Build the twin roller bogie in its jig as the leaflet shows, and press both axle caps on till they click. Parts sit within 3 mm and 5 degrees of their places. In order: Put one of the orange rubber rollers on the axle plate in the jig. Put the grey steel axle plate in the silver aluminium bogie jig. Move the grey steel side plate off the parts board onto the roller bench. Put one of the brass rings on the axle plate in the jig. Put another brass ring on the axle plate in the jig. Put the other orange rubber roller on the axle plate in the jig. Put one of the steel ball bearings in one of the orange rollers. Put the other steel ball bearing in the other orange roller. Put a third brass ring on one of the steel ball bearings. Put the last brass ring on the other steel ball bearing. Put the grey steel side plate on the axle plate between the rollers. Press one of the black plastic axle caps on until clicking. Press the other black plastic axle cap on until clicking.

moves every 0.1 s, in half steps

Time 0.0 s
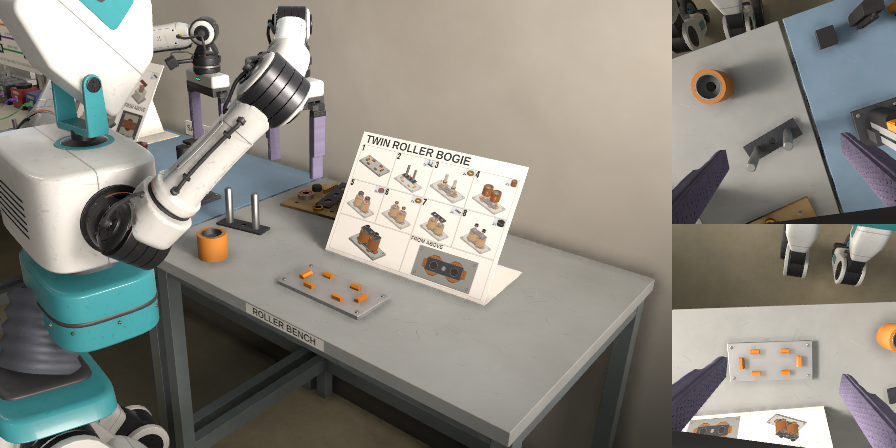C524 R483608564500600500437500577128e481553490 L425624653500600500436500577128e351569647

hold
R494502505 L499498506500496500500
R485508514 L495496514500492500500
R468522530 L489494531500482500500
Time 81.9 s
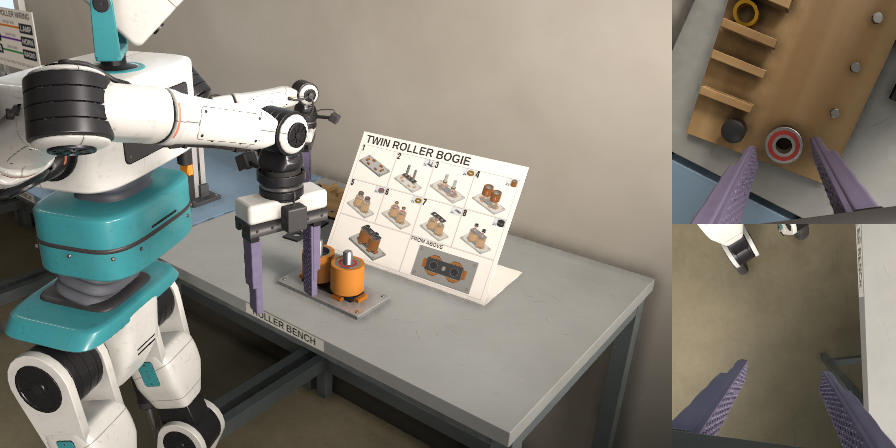C524 R485632478500600500582500557083e434545426 L480671704500600500496500400061e416607665

L500530502
L500520502500498500460
L500512500500498500460
L502506500500500500460
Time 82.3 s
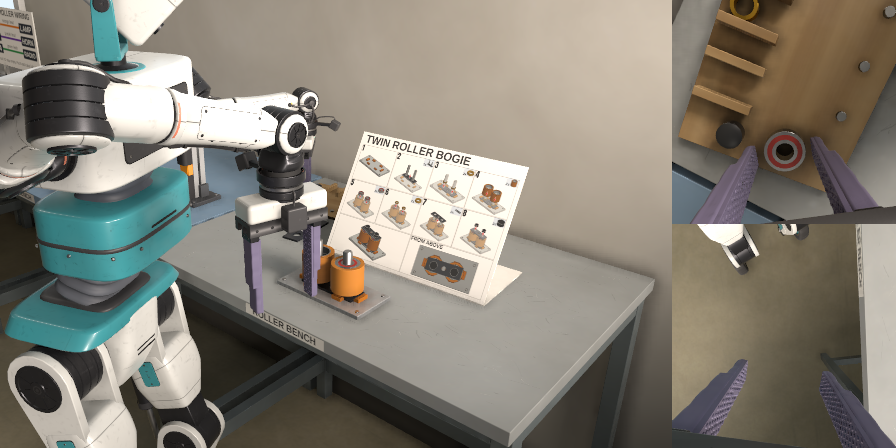C524 R485632478500600500582500557083e434545426 L480675705500600500497500400061e416608665

L500504500
hold
L500500500500500500490
L500500500500500500490
L500500500500500500490
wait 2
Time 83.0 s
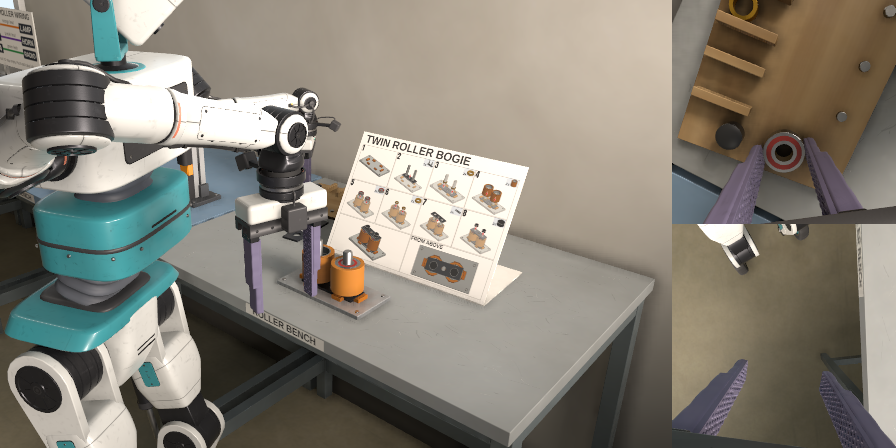C524 R485632478500600500582500557083e434545426 L480676705500600500497500400046e416608665

L500486498
L499470492
L503448470
L505432446
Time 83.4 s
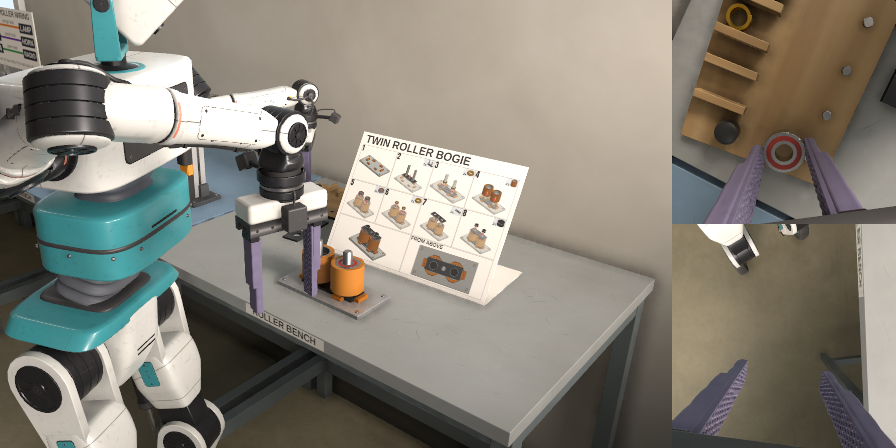C524 R485632478500600500582500557083e434545426 L480667700500600500497500400046e414607665

L509432424
L509444410
L509454400
L510460396
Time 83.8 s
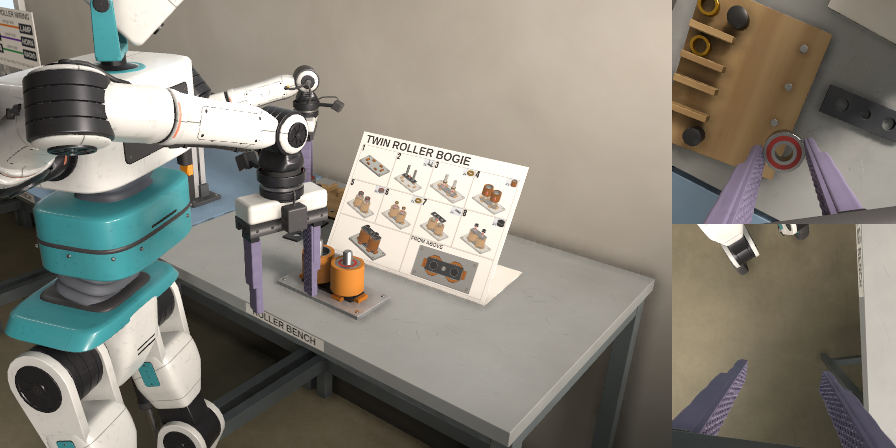C524 R485632478500600500582500557083e434545426 L482655681500600501497501400046e411607664

L512466393
L513472391e511490506
L513476389e517484509
L511478388e527488509
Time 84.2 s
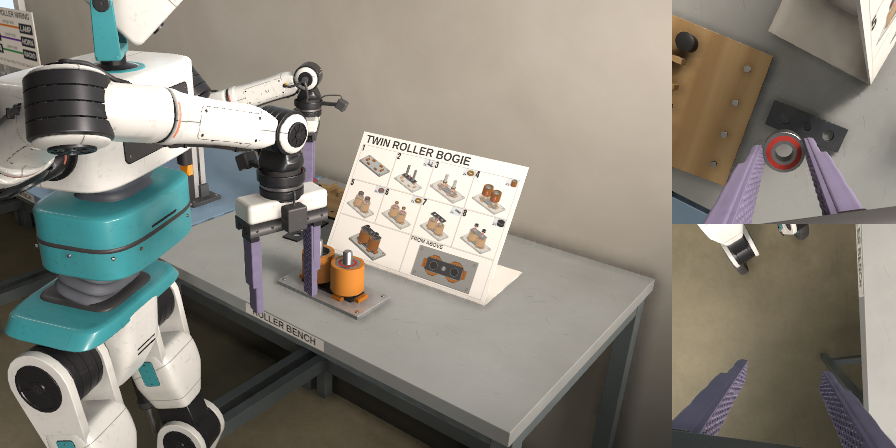C524 R485632478500600500582500557083e434545426 L485649657500600501497501400046e413606665

L513480389
L513484389
L513486389
L513486387
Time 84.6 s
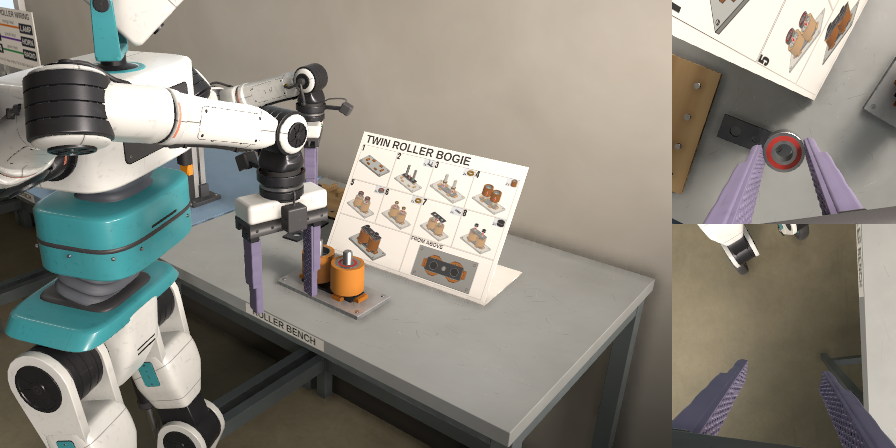C524 R485632478500600500582500557083e434545426 L488646633500600501497501400046e424603667

L513488387
L513490387498502500500
L514492385
L514494385
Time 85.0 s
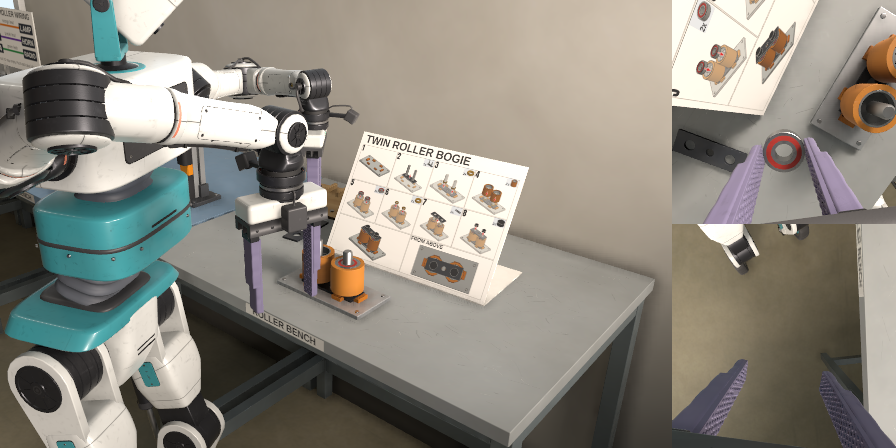C524 R485632478500600500582500557083e434545426 L490644609500600502496502400046e443587669

L513498387
L513500389e610366436
L512504395
L511510402
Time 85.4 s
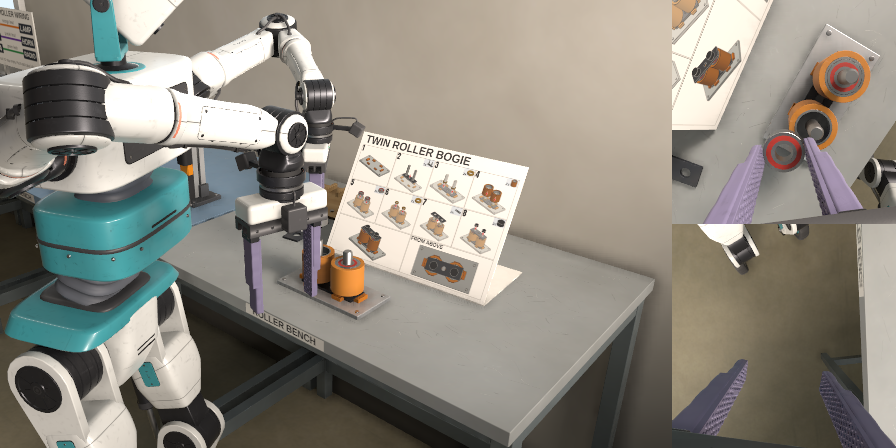C524 R485632478500600500582500557083e434545426 L493645586500600502495502400046e468558656

L508512428
L505514456
L503508480
hold
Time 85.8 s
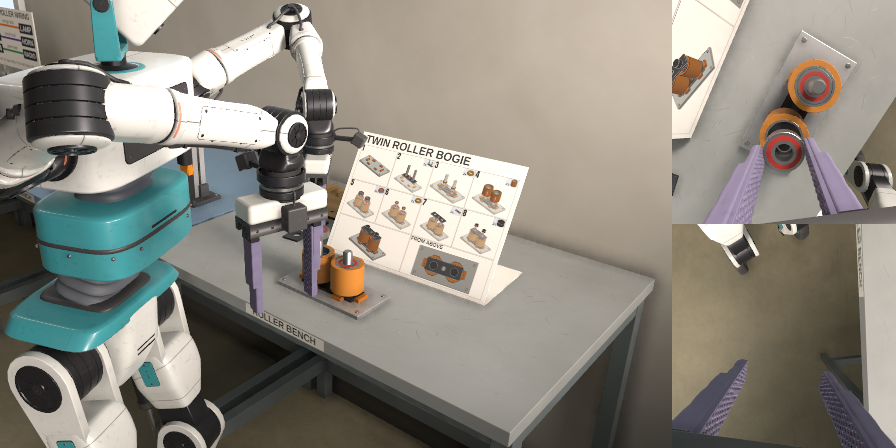C524 R485632478500600500582500557083e434545426 L494647578500600500496500400046e477552645

hold
L502508498
L502518498
L500528500e508490487
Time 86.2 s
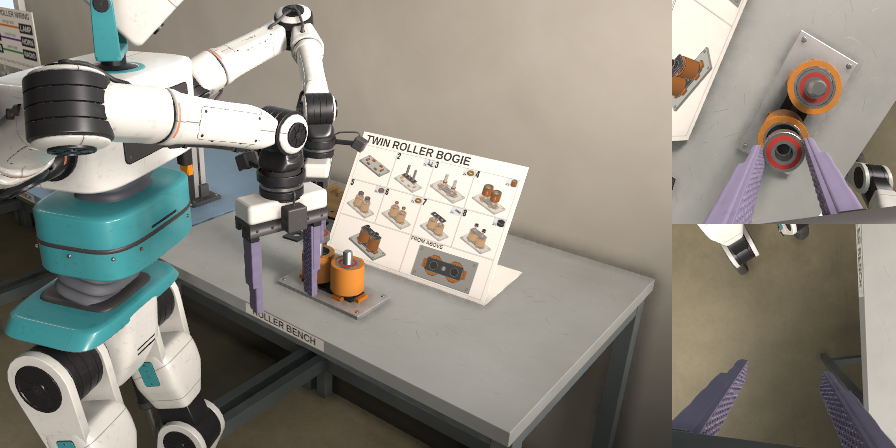C524 R485632478500600500582500557083e434545426 L494650578500600500496500400046e478552645

L500532500e511492484
L502530498e513500486
L502528498e510494488
L502522498e509492485
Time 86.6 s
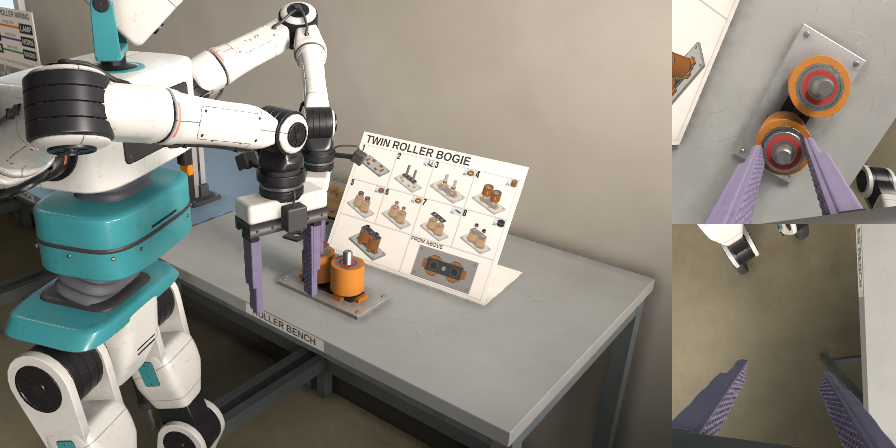C524 R485632478500600500582500557083e434545426 L494657578500600500496500400046e480551641

L502516498500500500510e508494487
L502510498e506496491
L502504498e503500496
Le500500500
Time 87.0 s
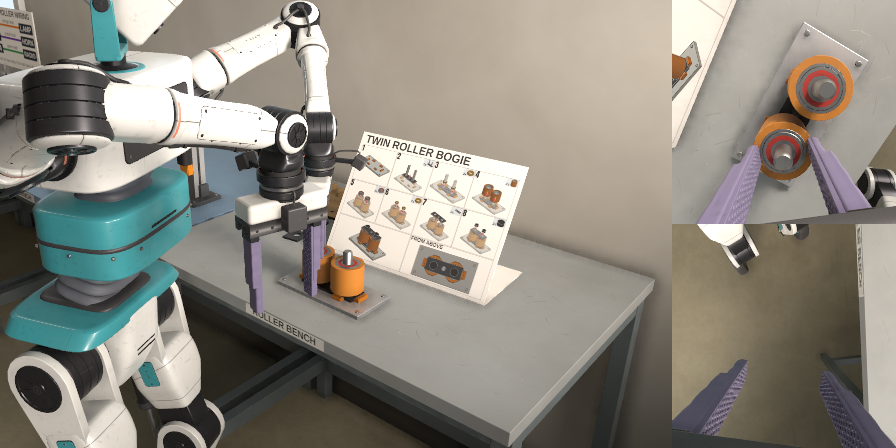C524 R485632478500600500582500557083e434545426 L494659578500600500496500400056e482550639

L500500500
hold
hold
hold
L500486500
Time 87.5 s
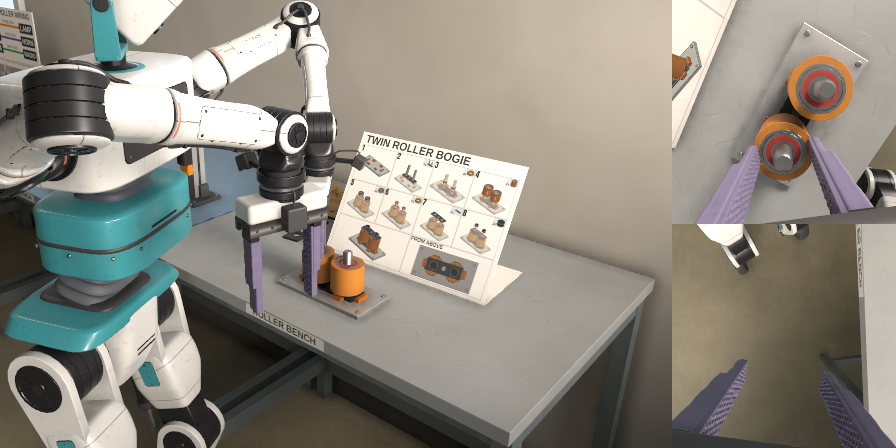C524 R485632478500600500582500557083e434545426 L494658578500600500496500400056e482550639

L500468502
L496442511500498498500
L494426525501498496500
L490434557501498494500
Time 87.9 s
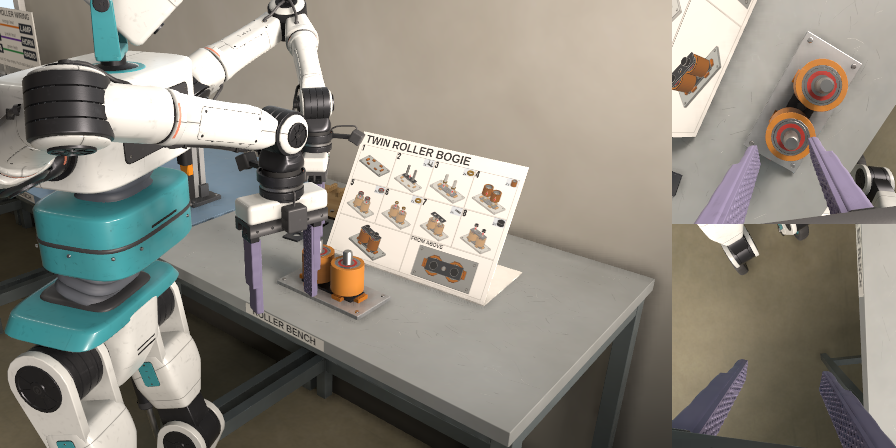C524 R485632478500600500582500557083e434545426 L493645582503600500497500400056e474547646

L487452585501498494516
L485474587501498496500
L487490575502498498500
L489496565503498496500
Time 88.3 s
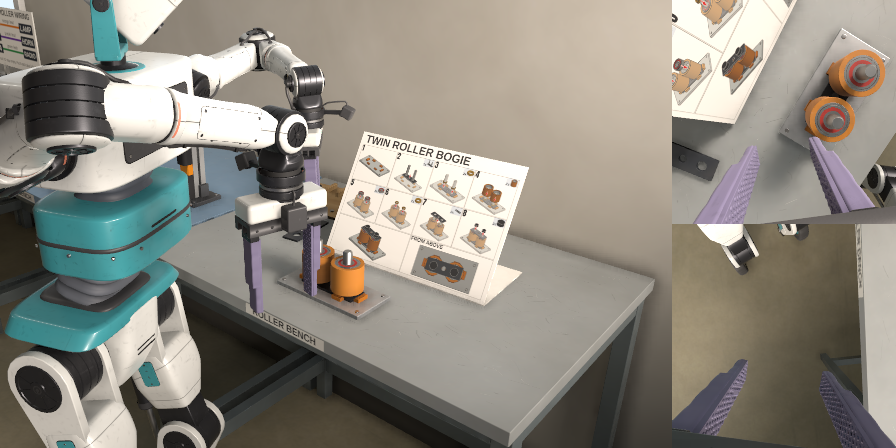C524 R485632478500600500582500557083e434545426 L491640599506600499498500400069e455568665

L490500569e430676520
L488506581503498496500e419638500
L488510595505496497500e407594498
L490512604505496495500e399560497
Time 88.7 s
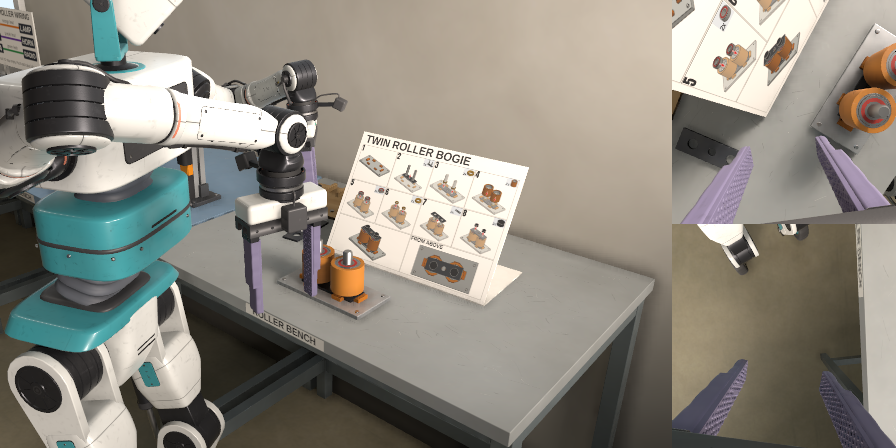C524 R485632478500600500582500557083e434545426 L488641616510599499500499400072e436602667

L495516613505496495500e397528499
L504518616505496493500e407512496
L513520616505496493500e428514492
L524522612503496492500e453516488
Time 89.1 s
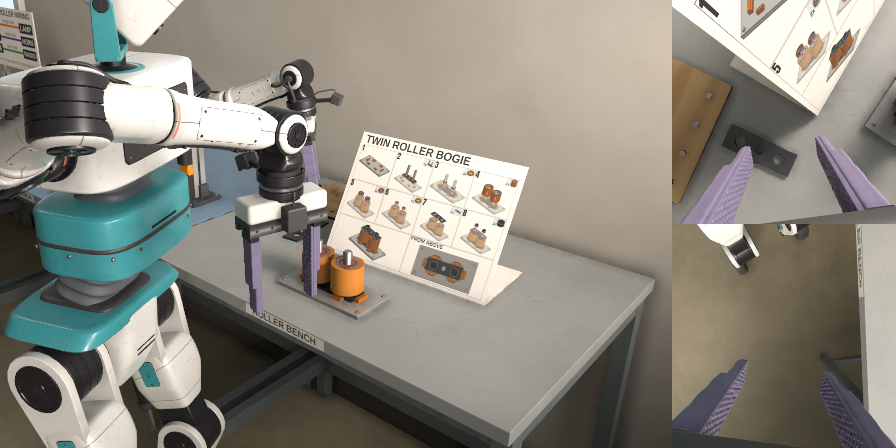C524 R485632478500600500582500557083e434545426 L490645640515599500502500400072e417607665

L534526607503496492500e473508491
L545528605503496492500
L554528601503496492500
L563530594503496492500
